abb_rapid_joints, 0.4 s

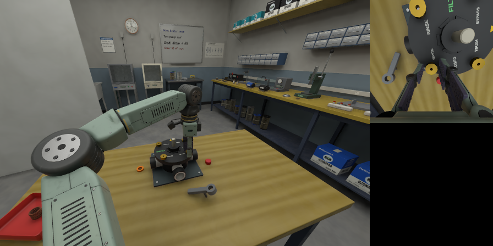R joints -18 115 78 92 64 100 -146, 643 -273 116, 0 0 -100, 92 -39 0, 35. Torso joints 565. Base. Camera 238 -43 467, 80 -42 -43, -46 -89 0
MoveAbsJ [-18.0,115.3,78.0,91.8,63.9,99.9,-145.9], vmax, fine, tool0;
g_MoveTo 35.3;
Set_torso [565.0];
Set_base [0.0,0.0,0.0];

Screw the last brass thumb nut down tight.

MoveAbsJ [-17.6,113.6,76.5,91.9,65.5,101.5,-131.4], vmax, fine, tool0;
g_MoveTo 18.0;
Set_base [0.0,0.2,0.0];
